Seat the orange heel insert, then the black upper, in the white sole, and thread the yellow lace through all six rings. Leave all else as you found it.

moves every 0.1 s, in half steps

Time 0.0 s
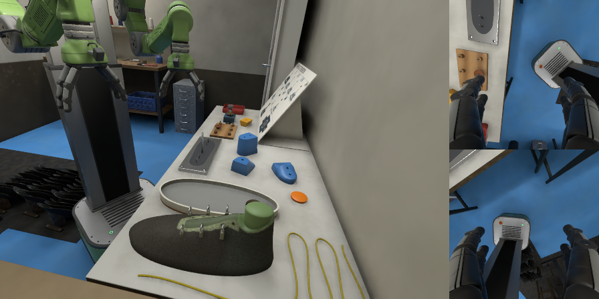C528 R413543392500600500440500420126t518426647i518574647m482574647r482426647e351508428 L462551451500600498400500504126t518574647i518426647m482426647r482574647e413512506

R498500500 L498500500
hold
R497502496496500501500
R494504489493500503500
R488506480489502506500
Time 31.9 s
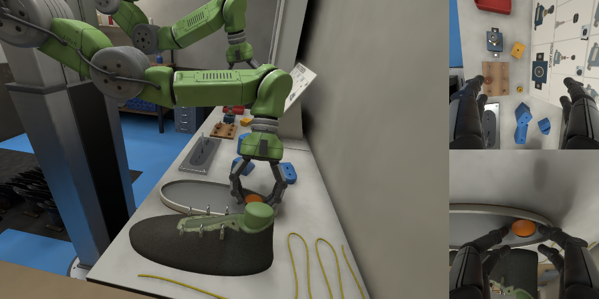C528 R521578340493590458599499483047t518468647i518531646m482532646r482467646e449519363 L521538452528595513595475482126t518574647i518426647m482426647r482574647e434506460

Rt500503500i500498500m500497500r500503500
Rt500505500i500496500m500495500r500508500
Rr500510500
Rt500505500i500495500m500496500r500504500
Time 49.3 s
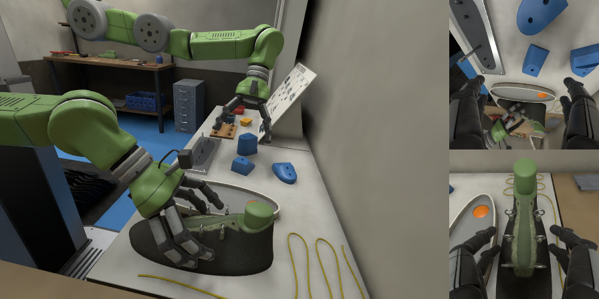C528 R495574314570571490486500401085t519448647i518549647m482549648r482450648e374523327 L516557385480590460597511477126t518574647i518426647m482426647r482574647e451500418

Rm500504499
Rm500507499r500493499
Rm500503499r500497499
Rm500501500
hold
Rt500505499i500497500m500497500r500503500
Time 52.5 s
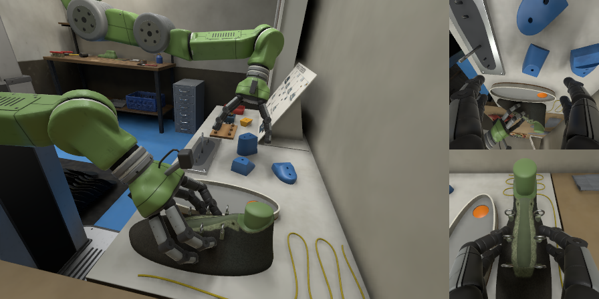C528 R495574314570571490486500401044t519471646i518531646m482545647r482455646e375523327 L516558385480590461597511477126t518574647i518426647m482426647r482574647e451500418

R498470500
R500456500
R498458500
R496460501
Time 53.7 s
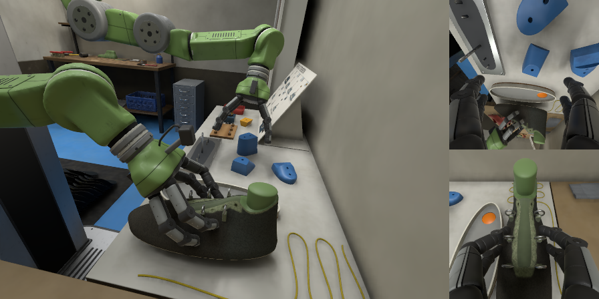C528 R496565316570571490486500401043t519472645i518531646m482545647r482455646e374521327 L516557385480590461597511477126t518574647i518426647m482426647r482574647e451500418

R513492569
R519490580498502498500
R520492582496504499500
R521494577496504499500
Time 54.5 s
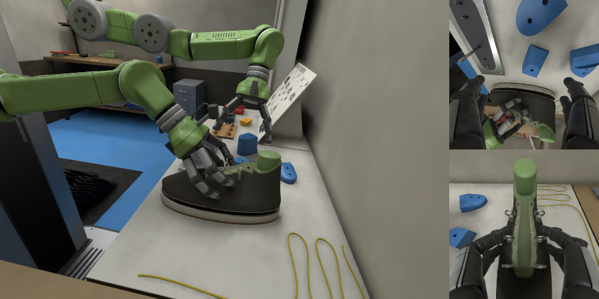C528 R504565343569570484481496402043t519472645i518531646m482545647r482455646e386521332 L516558385480590460597511477126t518574647i518426647m482426647r482574647e451500418

R496494503
hold
hold
hold
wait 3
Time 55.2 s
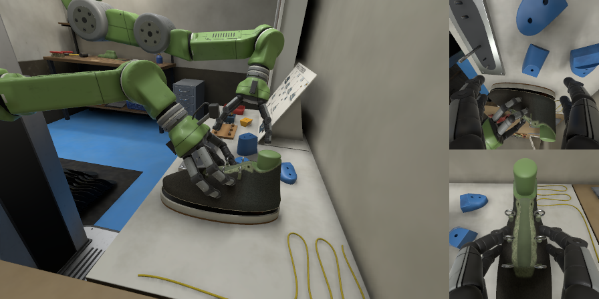C528 R504565343569570484481495402043t519472645i518531646m482545647r482455646e386520332 L516558385480590460597511477126t518574647i518426647m482426647r482574647e451500418

R496494499
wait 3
R496500501501498496500
R496504499
R494510499501498496500
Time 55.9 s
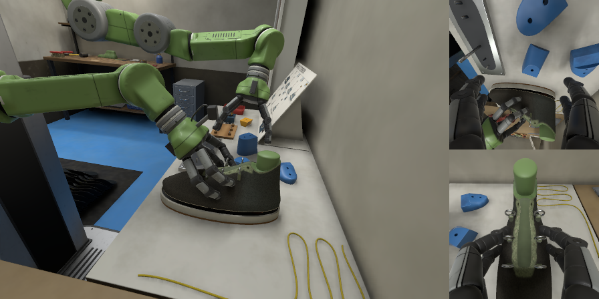C528 R504566343570569484482496402043t519472645i518531646m482545647r482455646e385521331 L516558385480590460597511477126t518574647i518426647m482426647r482574647e451500418

R496510501502498498500
R494510501t500531487
R496504501500500502500
R498506500501500504500
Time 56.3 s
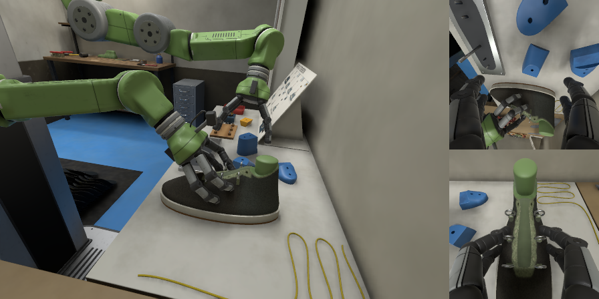C528 R503569343570570486483497402043t519472645i518531646m482545647r482455646e384522331 L516558385480590460597511477126t518574647i518426647m482426647r482574647e451500418

R500506498501500506500
R500506498
R498504498
R496506499
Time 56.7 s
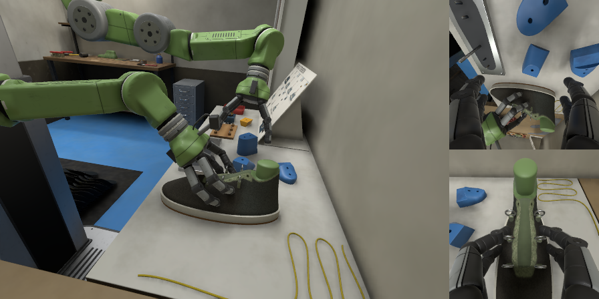C528 R504571343569571486483497401043t519472645i518531646m482545647r482455646e386522331 L516557385480590460597511477126t518574647i518426647m482426647r482574647e451500418

R496508499
R498508500500500502500
hold
hold
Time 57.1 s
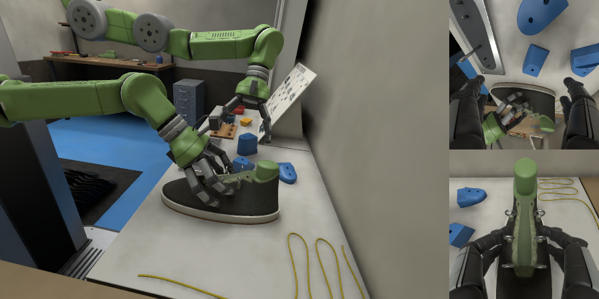C528 R504571343569571487483498401043t519472645i518531646m482545647r482455646e386522331 L515557385480590460597511477126t518574647i518426647m482426647r482574647e451500418

R496506499
R498496500500500500500
hold
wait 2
R496494501
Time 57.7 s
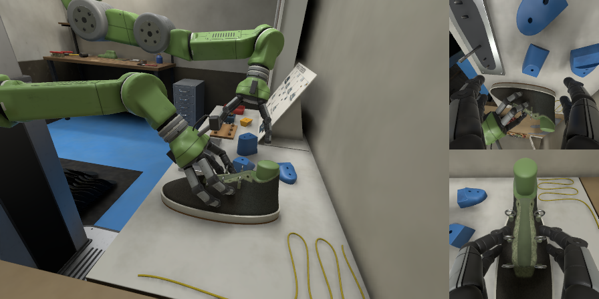C528 R504571343569571487483499401043t519472645i518531646m482545647r482455646e386522331 L516557385480590460597511477126t518574647i518426647m482426647r482574647e451500418

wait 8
R496498499
R496502499498500500500
R496506499
R496504499
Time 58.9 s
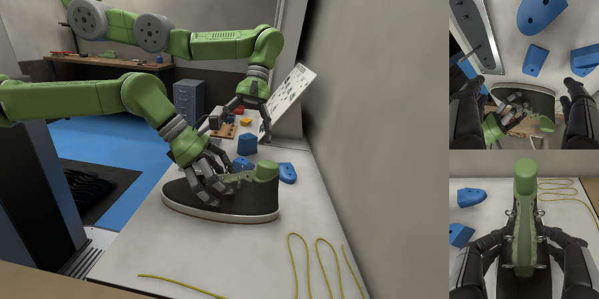C528 R504571343569571487483499401043t519472645i518531646m482545647r482455646e386522331 L515557385480590460597511477126t518574647i518426647m482426647r482574647e451500418

R498506498498500502500t500518495i500471491m500468494r500532495
R498504498t500502500i500497500m500497500r500503500
R498502498t500499500i500501500m500501500r500499500
R498500498t500499500i500501500m500501500r500499500
R498498498
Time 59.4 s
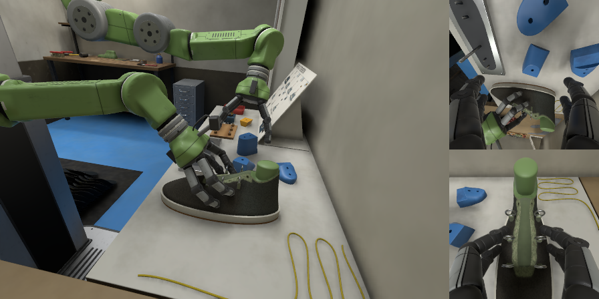C528 R504571343568572487483498401048t519469646i518534646m482547647r482452646e386522331 L516557385480590460597511477126t518574647i518426647m482426647r482574647e451500418

R498492498t500500499i500500499r500500501
R498480498t500491500i500508500m500506500r500495500
R498464498t500480500i500516500m500511500r500488500
R498450500t500478501i500520501m500516500r500485500
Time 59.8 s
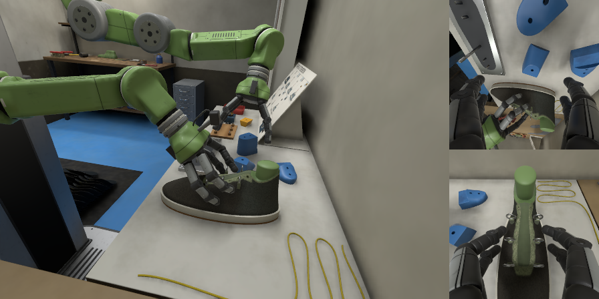C528 R504567343568572487483498401064t519460646i518540647m482552647r482447647e386521331 L516557385480590460597511477126t518574647i518426647m482426647r482574647e451500418

R496446501t500485501i500515500m500511500r500489500
R493444495m500505500r500496500
R487442484m500499500r500502500
R481446475m500497500r500504500
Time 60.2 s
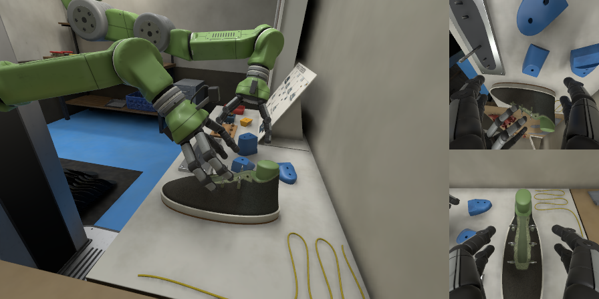C528 R502556341568572487483498401094t519445647i518555647m482562647r482438647e385518331 L516557385480590460597511477126t518574647i518426647m482426647r482574647e451500418

R479454474m500496500r500504500
R482468479m500495500r500504500
Rr500504500
R498496498
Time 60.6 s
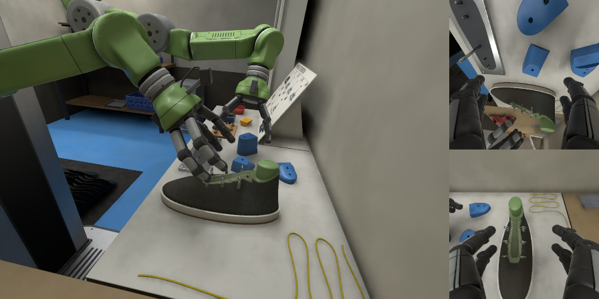C528 R499549338568572487483498401094t519445647i518555647m482557647r482443647e382516330 L515557385480590460597511477126t518574647i518426647m482426647r482574647e451500418

hold
hold
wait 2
Rt499499500i500501500
Rt499495501i500505501m500504501r500496501
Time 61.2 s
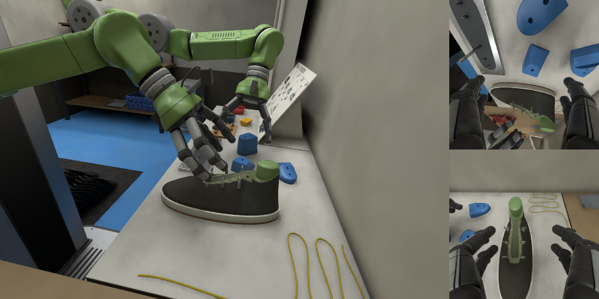C528 R499549338568572486483498401094t519445647i518555647m482556647r482444647e382516330 L515557385480590460597511477126t518574647i518426647m482426647r482574647e451500418

Rt500488501i500512501m500511501r500489501
Rt500486500i500516500m500515500r500485500
Rt500488499i500513499m500513499r500487499
Rt500493499
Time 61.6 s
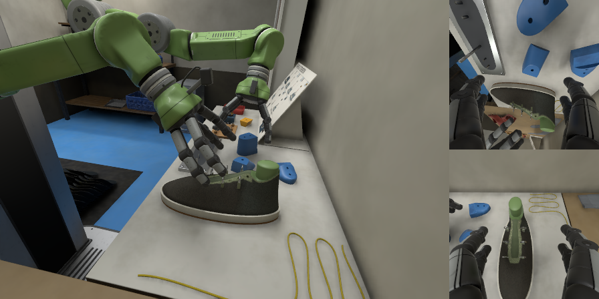C528 R500549338568572486483498401126t518430647i518572647m482572647r482429647e382516330 L516557385480590460597511477126t518574647i518426647m482426647r482574647e451500418

hold
hold
hold
R494498499t500503500i500498500m500497500r500502500
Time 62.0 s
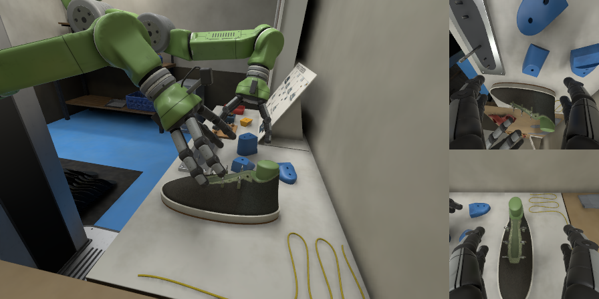C528 R499549338568572486483498401126t518426647i518574646m482574647r482426646e382516330 L516557385480590460597511477126t518574647i518426647m482426647r482574647e451500418

R488498500t500508502i500489503m500489503r500511503
R480500504498498500500t500502500i500498500m500498500r500502500
R473500505t500503499i500496499m500497499r500504499
R469498506494494503500r500502499
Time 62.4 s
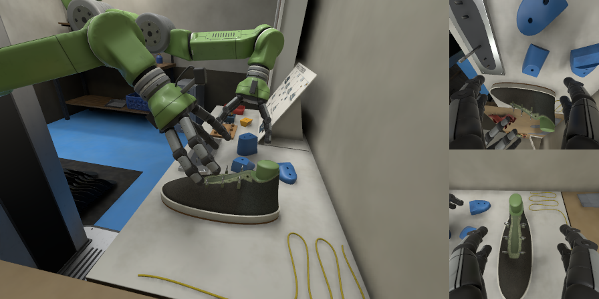C528 R496549338568572486484497401121t518431647i518568647m482569648r482432647e379516329 L516557385480590460597511477126t518574647i518426647m482426647r482574647e451500418

R468498504491488506500t500505499i500495499m500496499r500505499
R471500499483480509500t500505500i500495500m500496500r500505500
R477502494478474512500t500506500i500494500m500494500r500506500
R483506487475468517500t500509500i500494500m500495500r500505500
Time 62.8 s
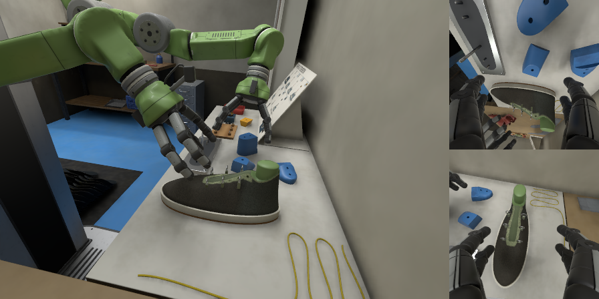C528 R490549338565575487498485401109t518437647i518562646m482563647r482438647e375516328 L515557385480590460597511477126t518574647i518426647m482426647r482574647e451500418

R490508480473464519500t500509500i500495500m500494500r500507500
R493510475471460520500t500508500i500494500m500491500r500505500
R493510473471458520500t500506500i500494500m500494500r500507500
R493510473473458519500t500505500i500494500m500496500
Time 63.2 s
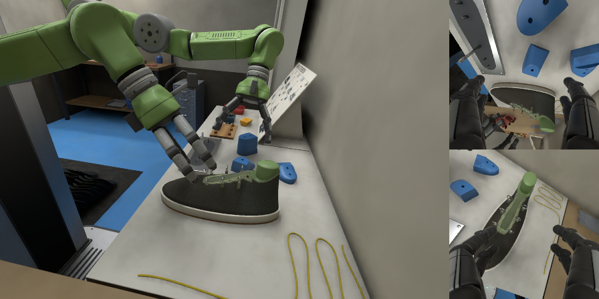C528 R489552333558581489528467410091t518448647i518555646m482555647r482445647e377515328 L516557385480590460597511477126t518574647i518426647m482426647r482574647e451500418

R494510471475458519500t500505500i500494500m500494500r500507500
R494510471475456519500t500506500i500494500m500491500
R495510473475454519500t500506499i500494500m500494500r500507500
R495512473477454519500t500506497i500494500m500496500
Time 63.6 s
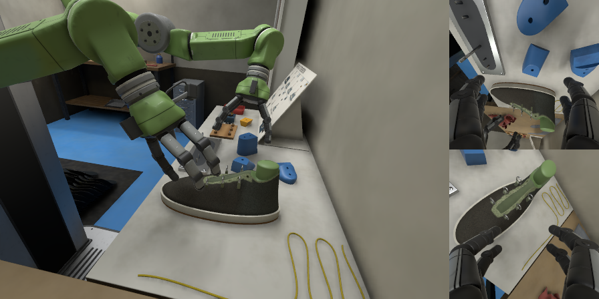C528 R488554328550586491560458431077t518455646i518548646m482547647r482452647e380514328 L516557385480590460597511477126t518574647i518426647m482426647r482574647e451500418

R495510473479454518500t500506495i500492496m500493496r500507496
R492510471479454518500t500505493i500495497m500495498
R494510471479452518500t500505492i500494493m500494493r500505493
R495512473481452518500i500496493m500496493r500504493
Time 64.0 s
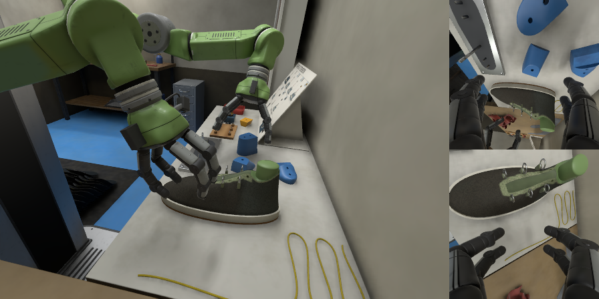C528 R487557322541591492584460463061t518463639i518540642m482541643r482460642e385514327 L516557385480590460597511477126t518574647i518426647m482426647r482574647e451500418

R495510473483450518500t500503495i500494490m500494490r500507490
R495510473483450518500t500501498r500505493
R494512471485448517500t500503497i500496494m500494493r500505494
R494512471487448517500t500507496i500495497m500495496r500504497
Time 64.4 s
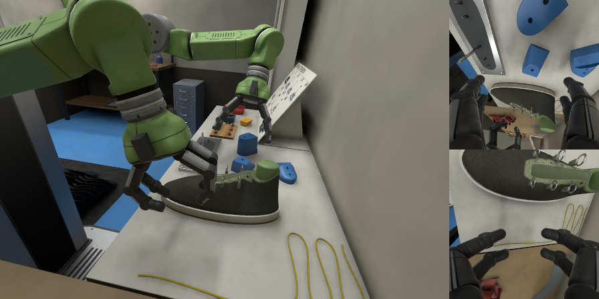C528 R486559317533594494594467496053t518465634i518534633m482534634r482467633e390513326 L516557385480590460597511477126t518574647i518426647m482426647r482574647e451500418

R495510473487448517500t500508496i500493498m500493497r500507498
R493510473487448517500t500507498i500496499m500496499r500504499
R493510473489446516500t500505500i500494500m500493500r500507500
R494510471491446516500t500505500i500495500m500495500
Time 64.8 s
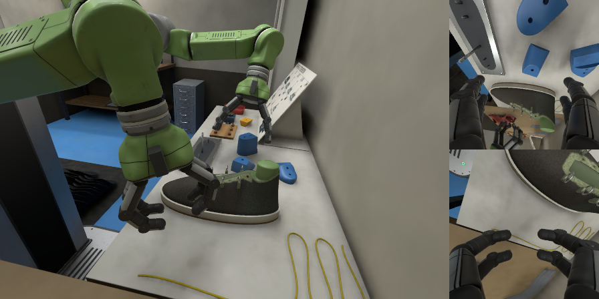C528 R484562310521598496590482540037t518475630i518527630m482527631r482473630e395512324 L516557385480590460597511477126t518574647i518426647m482426647r482574647e451500418

R495512473493444516500t500505500i500493500m500493500r500507500
R495510473495444515500t500507500
R495510473494444513500t500506500i500495500m500495500r500505500
R494510471494444513500t500501500i500495500m500495500r500505500
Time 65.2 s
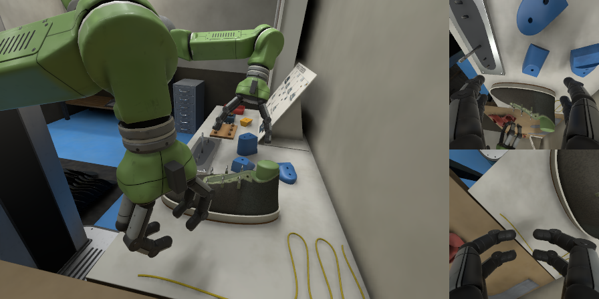C528 R484565304512599499568493573022t518482631i518521630m482520630r482480630e401512321 L516557385480590461597511477126t518574647i518426647m482426647r482574647e451500418

R493510475496446513500t500501500i500495500
R495506485500466508500t500501500i500497500m500497500
Rt500503498i500494497m500494497r500506497
R498498500t500501500i500499500m500499500r500501500
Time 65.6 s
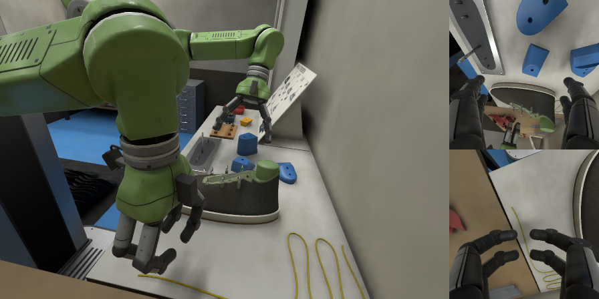C528 R483567300505600500547498588016t518484630i518515630m482515630r482485630e404511319 L516558385480590461597511477126t518574647i518426647m482426647r482574647e451500418

R498498500t500501500i500496499m500496499r500504499
R498500498498496500500t500500501i500502501m500502501r500498501
R496504491499478504500i500502501m500502501r500498501
R497506482500462508500
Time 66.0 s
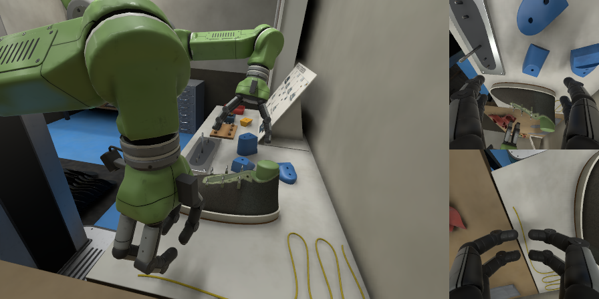C528 R483567300504600499541499591014t518484630i518515630m482515630r482486630e405512319 L515557385480590460597511477126t518574647i518426647m482426647r482574647e451500418

R496506480500464508500
R497504486501474504500
R497502494500486502500
R496500499
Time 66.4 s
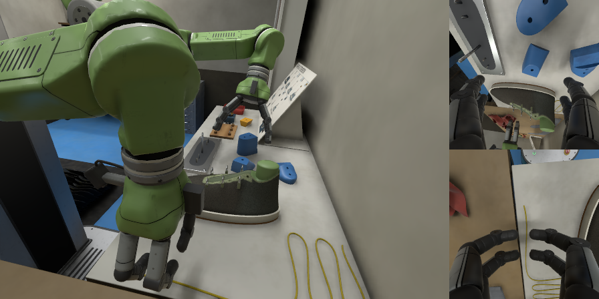C528 R482569297500600500522500597015t518484630i518516630m482516630r482484630e408511317 L516558385480590461597511477126t518574647i518426647m482426647r482574647e451500418

hold
hold
hold
hold
hold
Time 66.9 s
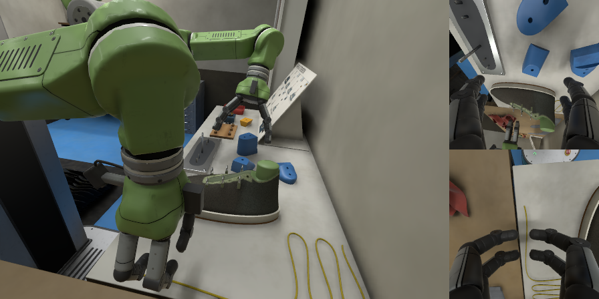C528 R482568297500600500522500597015t518484630i518516630m482516630r482484630e408511317 L516557385480590461597511477126t518574647i518426647m482426647r482574647e451500418

R498508502
R500520502
R503532504
R505540503500502500500
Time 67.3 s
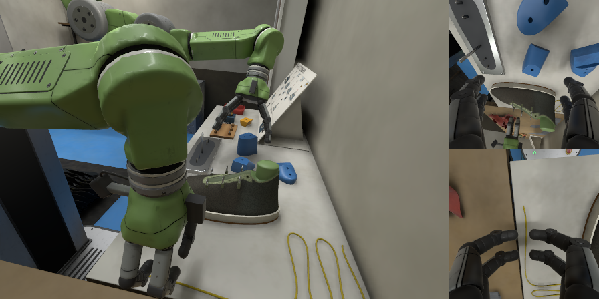C528 R483573297500600500522500597015t518484630i518516630m482516630r482484630e408513317 L515557385480590461597511477126t518574647i518426647m482426647r482574647e451500418

R505546505
R503544504
R503536504500502498500
R501524504
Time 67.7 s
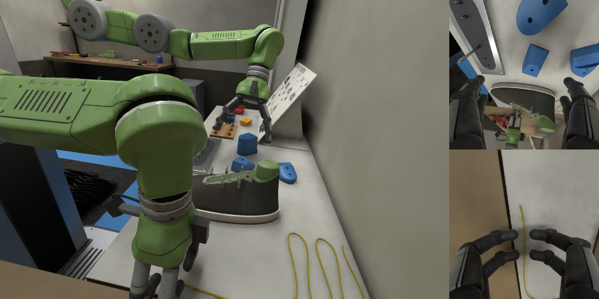C528 R484582298500600500524500597015t518484630i518516630m482516630r482484630e409515317 L516557385480590461597511477126t518574647i518426647m482426647r482574647e451500418

R500512502
hold
hold
hold
R498502500
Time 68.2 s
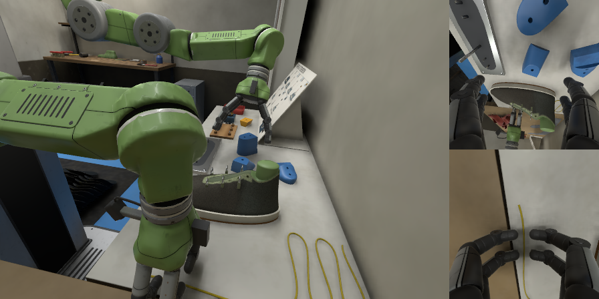C528 R484583298500600500524500597015t518484630i518516630m482516630r482484630e409516318 L516557385480590461597511477126t518574647i518426647m482426647r482574647e451500418

R498508500
R498514500
R498516500
R496516501
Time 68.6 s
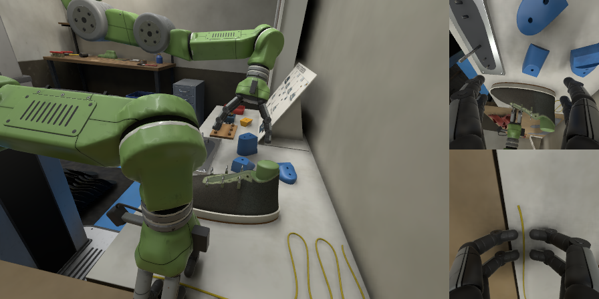C528 R484587298500600500524500597015t518484630i518516630m482516630r482484630e410517318 L516557385480590461597511477126t518574647i518426647m482426647r482574647e451500418

R498510500
R498506500
hold
hold
Rt500503501i500498501m500498501r500502501
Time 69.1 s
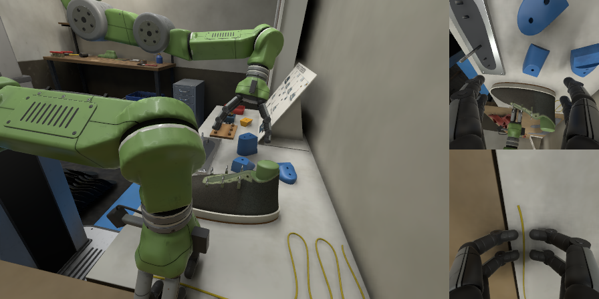C528 R484587298500600500524500597015t518484630i518516630m482516630r482485630e410517317 L515557385480590460597511477126t518574647i518426647m482426647r482574647e451500418

Rt500505501i500496501m500496501r500504501
R496506501m500495500r500505500
Rt500504500i500495500m500495500r500505500
Rt500503500i500495500m500495500r500505500
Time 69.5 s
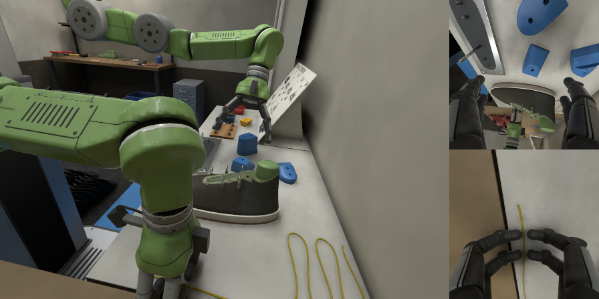C528 R485587298501600500524500597006t518490630i518512630m482511630r482489630e410517317 L515557385480590460597511477126t518574647i518426647m482426647r482574647e451500418

Ri500495500m500495500r500505500
Rt500503501i500496501m500495501r500504501
Rt500503501i500496501m500496501r500504501
Rt500503500i500496500m500495500r500505500
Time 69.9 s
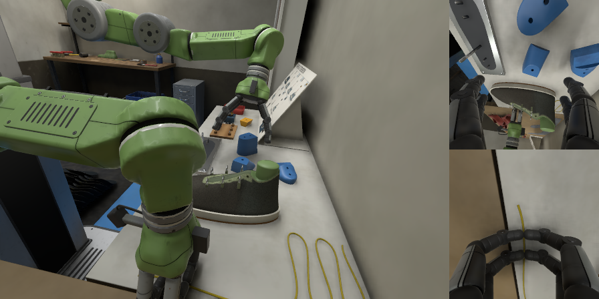C528 R485587298501600500524500597000t518493631i518507631m482507631r482493631e410517317 L515557385480590460597511477126t518574647i518426647m482426647r482574647e451500418

Rt500504500i500495500m500494500
Rt500505499i500494499m500498499r500502499
Rt500501499i500497498m500497498r500503498
Rt500504496i500493495m500492495r500508495
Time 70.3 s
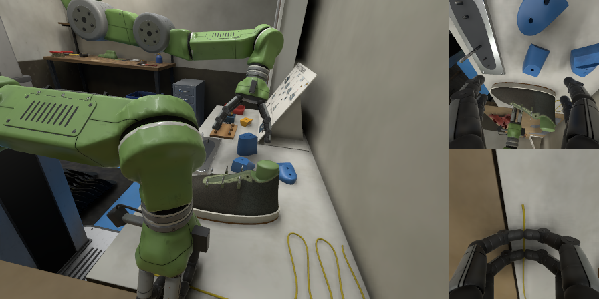C528 R485586298501600500524500597000t518494632i518506632m482506632r482493632e410517317 L515557385480590460597511477126t518574647i518426647m482426647r482574647e451500418

Rt500507495i500489493m500488493r500512493
R496506501t500508495i500488493m500487492r500513492
R496492501
R496476501
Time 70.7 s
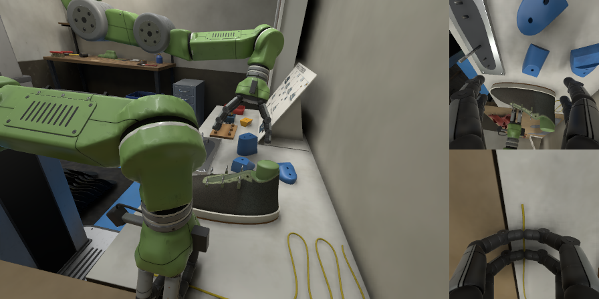C528 R484586298500600500524500597000t518493631i518506631m482506631r482493631e410517318 L516558385480590461597511477126t518574647i518426647m482426647r482574647e451500418

R498454500
R496442501
R496444501
R498458500
